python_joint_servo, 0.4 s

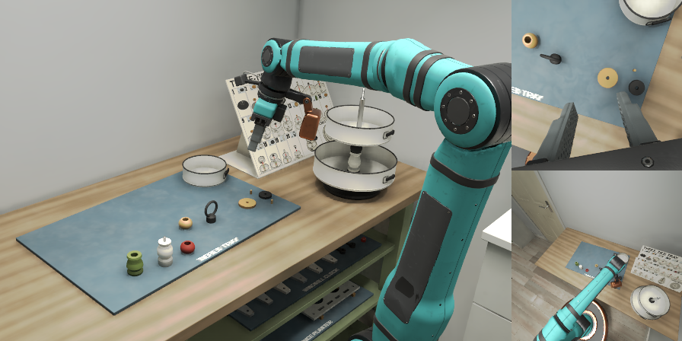R joints -31 -14 115 11 69 130, 461 287 951, 6 25 -97, 98 -21 0, 45. Camera -835 310 1497, 90 -2 -43, 0 -100 4
arm.servo_j([-0.540, -0.239, 2.002, 0.198, 1.203, 2.268])
arm.gripper.move(0.045)

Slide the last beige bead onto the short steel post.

arm.servo_j([-0.723, -0.195, 2.083, 0.335, 1.072, 2.035])
